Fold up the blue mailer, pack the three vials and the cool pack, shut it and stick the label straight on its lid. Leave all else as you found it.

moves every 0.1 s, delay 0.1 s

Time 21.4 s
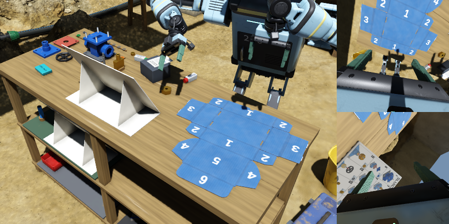C539 R501674550482540410565436459110e483644671 L592652520499600500410499544110e661631521

R501500500
hold
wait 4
R498500501
Re499545504 Le500500499
R499500501
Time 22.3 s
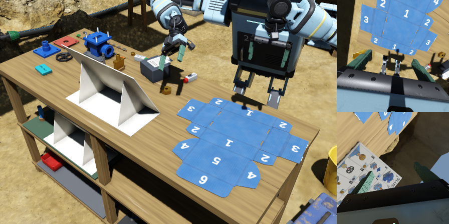C539 R501674550482541411565436458110e482644671 L592652520499600500410499544110e661631521

Re499516503
hold
R499498502499499500500 L498500503502500501494
R499496508495493499500 L484502524512498508500e502497500
R497492517491487499500 L468503548523495517488e504500498
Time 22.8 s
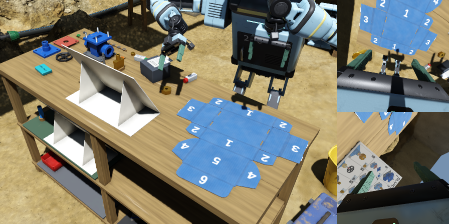C539 R501674550483541410565436459110e482650672 L591652520498600501410498544109e661631521

R497491521489486499500 L465496556527493518500e502510497
R498492519490487498500 L471491553528492514500e497519496
R498491514491489499500 L477487544525493512494e496517497
R499494509494493499500e508505515 L486491527517495507500e499515499
R500498505497496500500e504506507 L493494514510497503500e499508499
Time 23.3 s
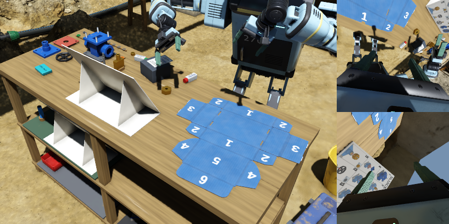C539 R499669560505524403570430486110e488652690 L575649546469586541412458522091e661636520

R500498503498497500500 L496495509507498502500
R499498503499498500500 L496494507506498502500
R499499504499498500500 L497496507506498501500
R500499504499497500500 L497495508505498501500
R500499504498497500500 L496495508505498502500
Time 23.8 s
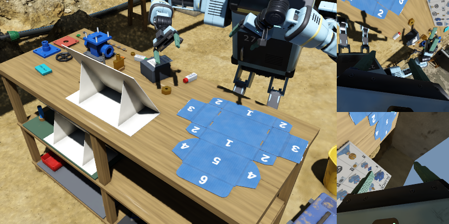C539 R499668562511520403570429493110e490654693 L573646551463577552413451511091e661639519

R500498503498498500500 L496496508506498502500
R498498503498499500500 L497496507506498501500
R495498505498499500500e504510506 L497495507506498501500e499502500
R494498506e505517506 L496495507505498501500e498502500
R498497505498498500500e505521504 L496495507505498501500
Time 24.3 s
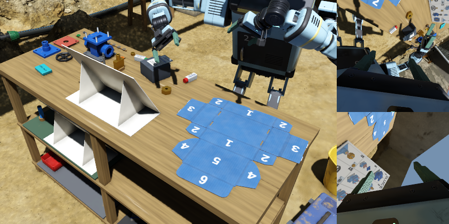C539 R498667564514517403570429498110e491656695 L570644555459570558415448503091e661641519

R503498502497496500500e503520500 L496495508506498502494
R502497503497496500500e505528500 L496494508508498502500
R500498506497496499500e509542499 L495492508509497501500
R501495505496495499500e511548495 L495488510510496500500
R501496505496495500500e512547490 L495489510511496500500
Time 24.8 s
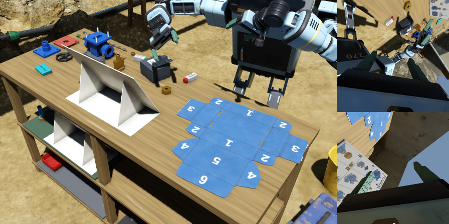C539 R497666567520512403570428505110e494671696 L568640559454561565416446492085e660644519

R500496506496495500500e513544487 L495489509511496501500
R499497507497495499500e515545484 L494490509511496501500
R499495507497495499500e516545478 L494489509511495501494
R499495508496494500500e522552465 L494486509513495500500
R498494510494493500500e529561445 L493483508516494499500
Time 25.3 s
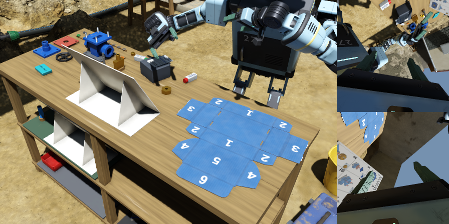C539 R497664570530506405568428517110e502697688 L565634565448546572418449474080e660647518

R498494511493492500500e533557427 L491481507519492499500
R498495511494492499500e532542419 L491481507520492499500
R500496508496494499500e521521440 L494485505514495499500
Re508506475
hold
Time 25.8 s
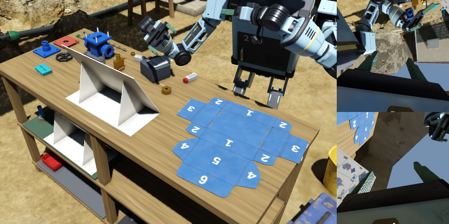C539 R497661576542495409563430533110e518721654 L561625568440524576422462450079e659651518

hold
hold
hold
hold
R501500499
R502500499
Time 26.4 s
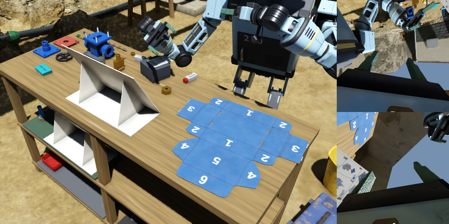C539 R497661576542495410563430534110e518721653 L561625569440524576422462450079e659651518

hold
hold
hold
R509493507509500497500 L497480506518497498494
R518485514518501494500 L494461511536495495488
R521484516522503491500 L493458506541494492500
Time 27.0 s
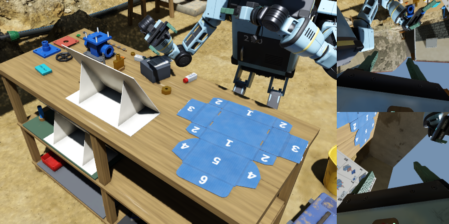C539 R499660577542499409562427530110e516720655 L560621569438516577423469445076e659653518

R520486514523505489496 L491463496541492490494
R519488511523507487500 L487471486541491488500
R518490508523509486500 L485480479541491486494
R518491504522510485500 L484490474539490484500
R518491501521510484500e474461508 L483499470537489482493
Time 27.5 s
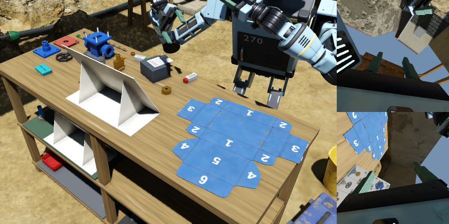C539 R509653584536530412546412488106e501705667 L554603566426473561433533434055e660658518

R519492498521509483500 L482510467537488480500
R520493495521508484497 L483519466535488479494
R519494492519507485500 L486527468531488480500
R518495491517506487500 L490531471528488481500
R517497490516505488500e487457497 L493534475525489481494
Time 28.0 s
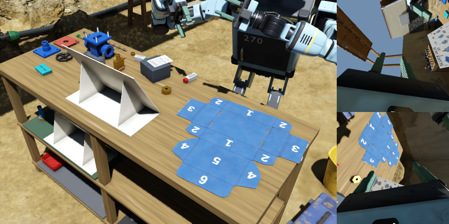C539 R520648582534554423515416448103e487679671 L545610549406473523467588465043e669643517

R515498490514504489500e491475481 L497535479521490482500e509471505
R514499489513504491500e493492466 L499536482518490483500
R515501487514504491497e496499454 L501540483519490482494
R519503483518504490500 L507552483522488477500
R522506479521505489500 L515565485525485472494
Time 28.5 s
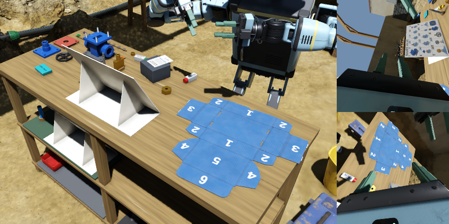C539 R529648577539567437494433426100e482667658 L544630537400501498501600503031e673628520

R523509477521507489500 L525570488525483469500
R521512476519508490500 L531568493523484469494
R518513477516507492500 L535559497519486472500
R515514477514507493496 L537552501516487474494e487457531
R513515478512507494500 L538545503514488476500e487467527
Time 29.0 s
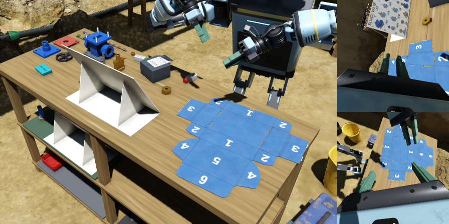C539 R540653564547578459475468409100e485665632 L557665532418555484541576551019e673605531

R511516478510507495500 L539539506512489477500e496490509
R511517478508507495500 L540537509511490477496e504512490
R512520474507507495500 L549536512512490474500e510525480
R512525469508507496500 L560536516512490469493e512532476
R512528466507507496500 L568531518511490466500e512533478
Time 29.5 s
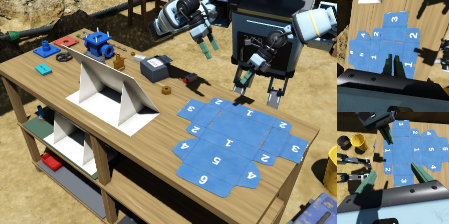C539 R547663552550580468460489409096e490668620 L580687536454588488554538575007e672603532

R512528466504506497500 L571524519510490466500e507521487
R512529466502505498500 L548525516507493475500
R512529465501504499500 L515532511503497489500
R511532465500503499500 L495540507
R511530464499502498500 L490539505e474519495
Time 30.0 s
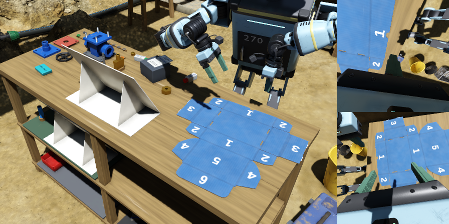C539 R554678533551581470451499413096e499675609 L607704545500600500552500585000e672615525

R512530464 L493527504e481512498
R512530465498500499500 L497511502
R512530466
R511531467498500499500
R509531468498501498500
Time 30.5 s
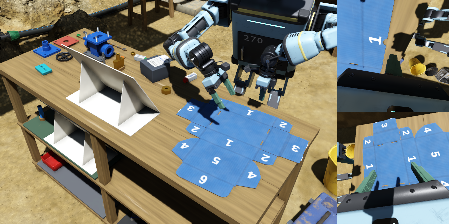C539 R561696513553579469450500414096e510680599 L604715547500600500552500586000e665620524

R507532471
R505530474499501499500
R504528476499501499500
R502520484
hold
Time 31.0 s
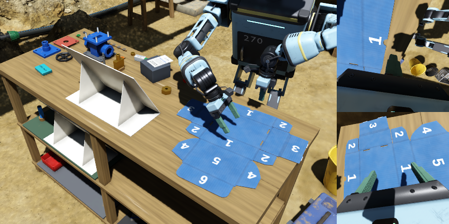C539 R565712498555577467449500414096e522684591 L604715547500600500552500586000e665620524

R499500499
hold
hold
Re495494500 L500500500
R500500500e490487500
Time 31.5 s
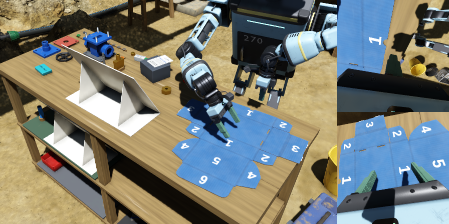C539 R565714496555577467448499414096e524684590 L604715547500600500552500586000e665620524

Re489484500
R500500500500500499500e490484500
Re491483499
Re492483499
R500500501e494483499
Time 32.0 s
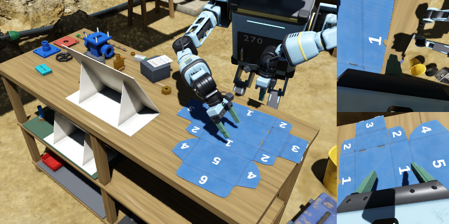C539 R565715496555576466448500414096e519676590 L604715547500600500552500586000e665620524

Re495483499
Re496483498
R500501500
hold
hold
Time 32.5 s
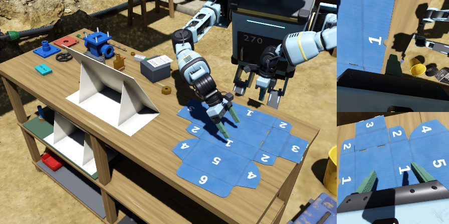C539 R565714496555576466448499414096e516668589 L604715547500600500552500586000e665620524

R500517497501500500500 L498518496
R499533494e514513493 L497534493
R500532495 L498532494
R500518498 L498519496
R500509501 L499508499
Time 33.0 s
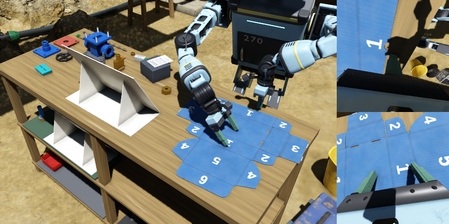C539 R565724494555576467448500414095e520672588 L603726544501600500552499586000e661627522

L500503500
hold
hold
R502512504 L497502493
R503514506 L494500488e500499500
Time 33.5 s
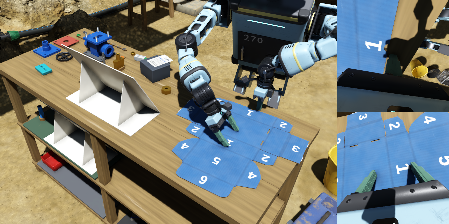C539 R565724494556576466448500415095e521673588 L603727544500600500552500586000e661628521

R503515506 L494495488
R503515506 L496489492
L494481490
L492476486
L490474482498500502500
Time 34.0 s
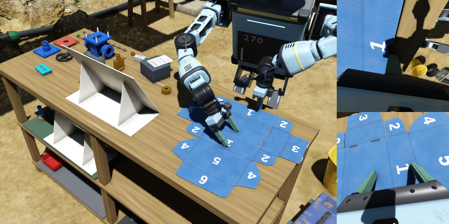C539 R565724494556575465447499415095e520673588 L602724542501600502552498585000e662627522

L489477482
L499494498494500504500e502489504
L510514515491500505500e496489505
L510526516491500506500e491504501
L504529506492500506500e495518494
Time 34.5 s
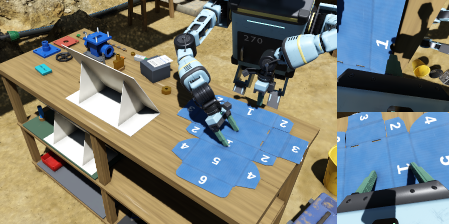C539 R565724495556575465447500415094e519673589 L601719542498600495552505585000e663622523

L496517494492500506500e497516495
R502515504 L491499486491500506500
R501515502 L489482483492500505500
R500515500 L489474481493500504500
R500515499 L488475475
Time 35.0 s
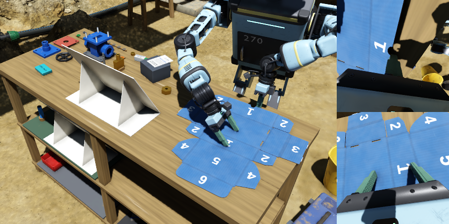C539 R565724495556575465447500415094e520673588 L600723540488597480551523583000e662625522

L487481470
R500515501502499502500 L487488466
L488497466e503500499
L489504468e499505498
L490509469e497509497
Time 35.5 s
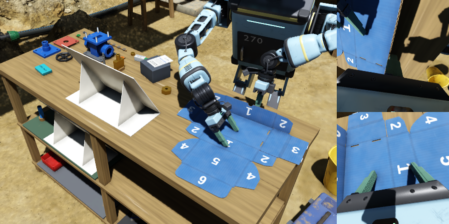C539 R564724494556575465447500415095e520673588 L594714527486596477550527582000e666621523

L493515472
L495519475e497519494
L497523480505500496500e498528491
L500524483510499493500e495530493
L502522486508499494500
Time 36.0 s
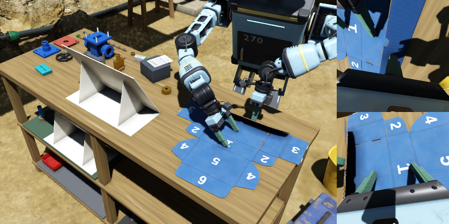C539 R564724494556575465447499415095e520673588 L590719516487597480551524582000e664630520

hold
hold
L506515490
L518501494498498499500
L533487498496498500500
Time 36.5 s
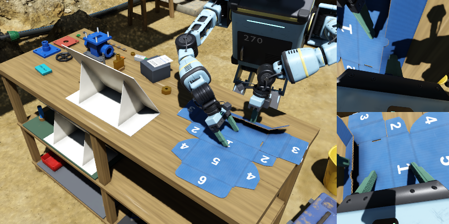C539 R564724494556575465447499415095e521674588 L590721515490599487552517584000e664633520

L543485505497499501500
L544488511e543484503
L543497510501499502500e549498502
L541502505503499505500e559515502
L539506498505498510500e567527506
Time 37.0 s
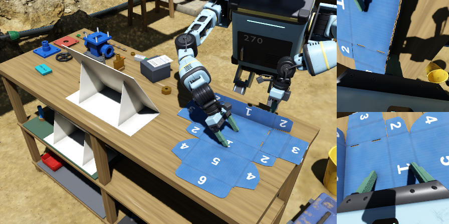C539 R565724494556575465447500415095e520673588 L610715519487598482550522584000e686627520

L533506492506498513500e568530512
L519505493504499509500e543521511
L506504497
hold
hold
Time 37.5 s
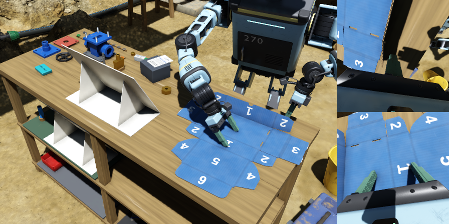C539 R565724494555576465447500415095e520673588 L625717517472595488545524586000e712639525

hold
hold
L499502498
L499502497501500500500
L499502497
hold
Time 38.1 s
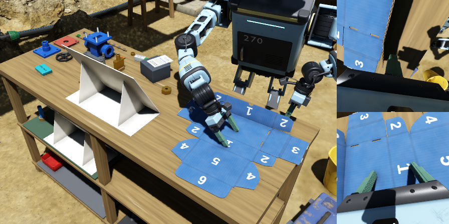C539 R565724494556575465447500415095e520673588 L625717517473595488545523586000e711639525

hold
L495501479505494500500
L489501460511489500500
L482503461512487499500
L476506472510485498500e467500489
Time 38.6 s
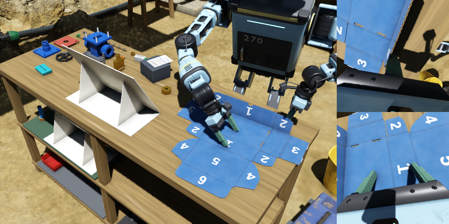C539 R565724494556575465447500415095e520673588 L623717509473596494537516591000e709639523

L470507484510484497500
L467507493510485498500
L465510504511485499500
L468510513511485499500
L475507521511485499500
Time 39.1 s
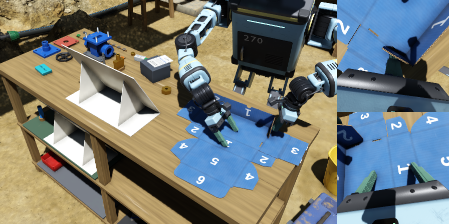C539 R564724494555576465447500415095e520673588 L607720502476597507510495599000e690642518

L482505524511485500500e488502499
L490504524510485501500e498499500
L495502520508485501500
L499501511506485500500
L500500500504485498500
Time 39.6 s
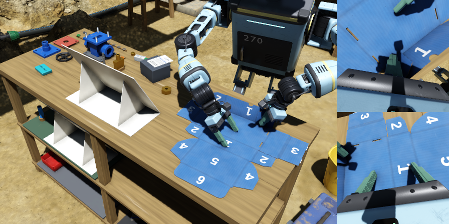C539 R564724494555576465447500415095e520673588 L598722514472594518482477596000e684643517

L503501485502485494500
L508499470500485491500
L519497467499485490500e498490501
L526496470498486490500e504487502
L520495466497487491500
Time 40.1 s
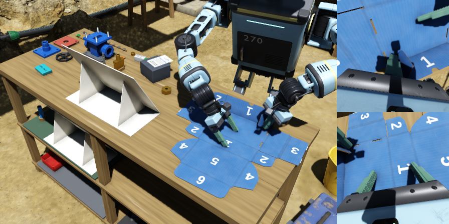C539 R564724494555576465447500415095e520673588 L603721505478597513453478585000e683640517

L509494458497487492500
L501495453498487492500
L497496452498487492500e470503500
L495500452497487493500e466507501
L492503453497487495500e462513502
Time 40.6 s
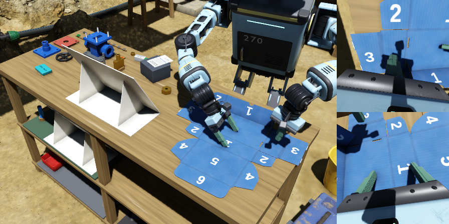C539 R564724494555576465447500415095e520673588 L608718484492599506430490571000e675639517

L492504460497489496500
L493505468497491496500
L494505471498492497500
L494504478499494498500
L497503489
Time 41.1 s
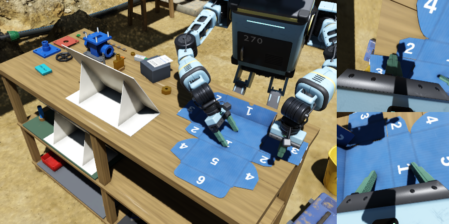C539 R564724494555576465447500415095e520673588 L606719464499600501417499555000e656648519

hold
L500501497499500500500
hold
L498506498
R502514501 L497517498500501500500
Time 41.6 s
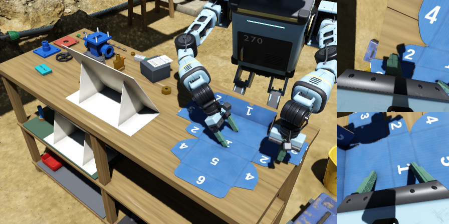C539 R564724494555576465447500415095e520673588 L605720461500600500415500553000e651651521

L496524498
L497521498
R503514501 L496512500
R504514500 L493504503
R506514499 L490500505
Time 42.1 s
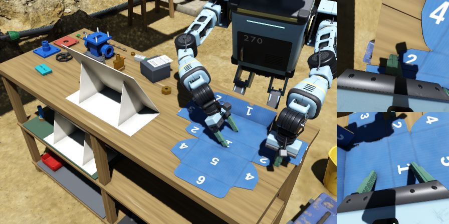C539 R564724494555576465447500415095e520673588 L604727461500600499416500554000e647658522

L492495503
L492487503
L490481505
L486478507
L482479510e495483502
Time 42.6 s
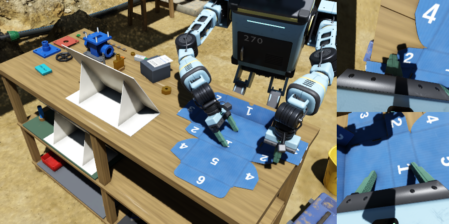C539 R564724494555576466447500415095e521673588 L602722462501600499416502554000e648653522

L488488506502501503500
L506507494504501506500
L517525486506500508500
L513534489506500508500
R504514500 L501527498506500508500
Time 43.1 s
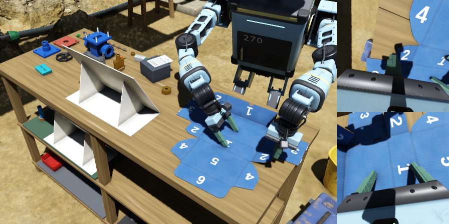C539 R564724494555576466447500415095e521673588 L602720462494600503416493554000e649653521

R502514501 L490511504506500509500
R501514502 L486493507506500509500
L485481509505500507500
L480477512504500505500
L476479515
